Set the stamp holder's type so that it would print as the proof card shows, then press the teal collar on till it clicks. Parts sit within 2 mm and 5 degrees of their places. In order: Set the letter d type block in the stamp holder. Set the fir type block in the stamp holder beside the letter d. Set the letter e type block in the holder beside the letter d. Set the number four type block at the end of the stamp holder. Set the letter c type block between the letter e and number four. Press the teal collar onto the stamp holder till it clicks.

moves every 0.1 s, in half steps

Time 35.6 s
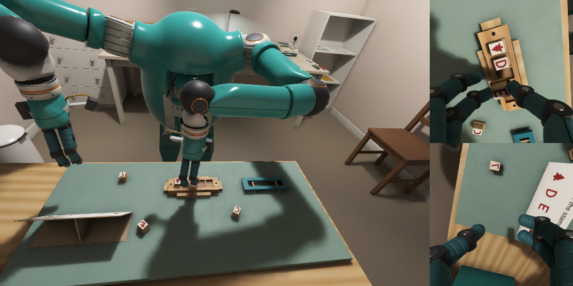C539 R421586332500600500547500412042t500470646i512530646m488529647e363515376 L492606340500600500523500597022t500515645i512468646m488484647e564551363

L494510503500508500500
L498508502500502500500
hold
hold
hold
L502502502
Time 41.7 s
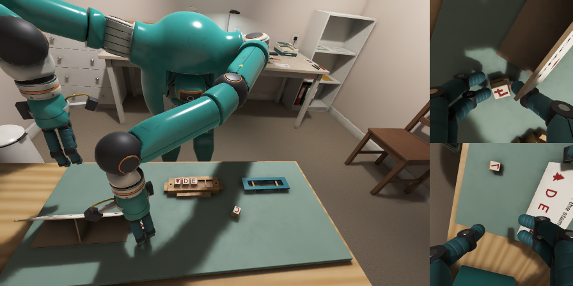C539 R421586332500600500547500412042t500470646i512530646m488529647e362515376 L464618307500600500443500582029t500521645i512471646m488479647e512553363

hold
Lt500497500m500504500
Lt500496500m500505499
Lt500494500m500507499
Lt500493499m500508498
Lm500509498
Lt500493497m500511496
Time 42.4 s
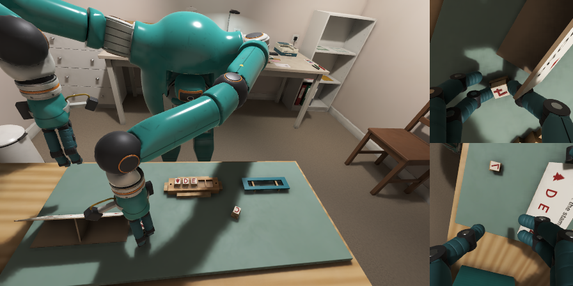C539 R421586332500600500547500412042t500470646i512530646m488529647e362515376 L464618307500600500443500582023t500516647i512468646m488484648e512553363

hold
hold
L500494500
L502486500500498500500
L507476505500490500500
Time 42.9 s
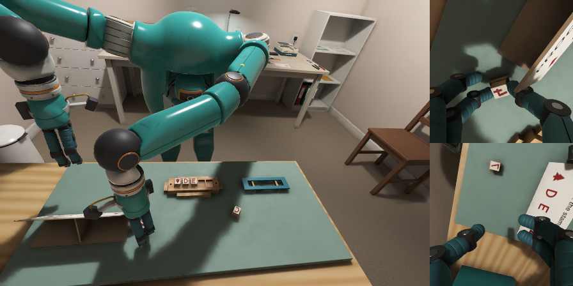C539 R421586332500600500547500412042t500470646i512530646m488529647e362515376 L464616307500600500442500582022t500515646i512468646m488484648e513552363

L514472512500478502500
L523470521500462502500
L532472529500448500500
L543476536502434500500
L551484543502422500500
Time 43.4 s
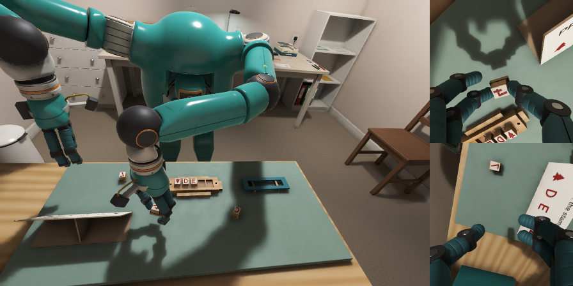C539 R421586332500600500547500412042t500470646i512530646m488529647e362515376 L473608314500600500412500547022t500515646i512468646m488484648e531550359

L556488548500414500500
L556488548500412500500
L556490548502410502500
L556492548502410502500e573516512
L558494550502410500500
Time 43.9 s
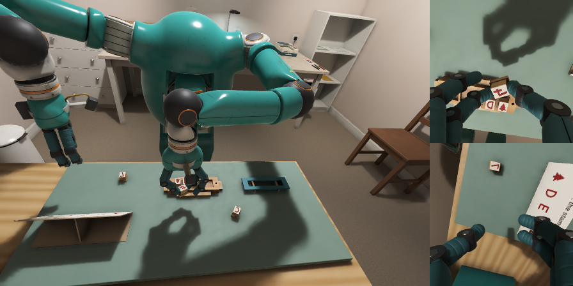C539 R421585332500600500547500412042t500470646i512530646m488529647e362515376 L488605327500600499406499466022t500515646i512468646m488484648e554552360

L558498548502410500500
L556500546502412500500
L552504546502416500500
L545510541500428500500
L538514531500440500500
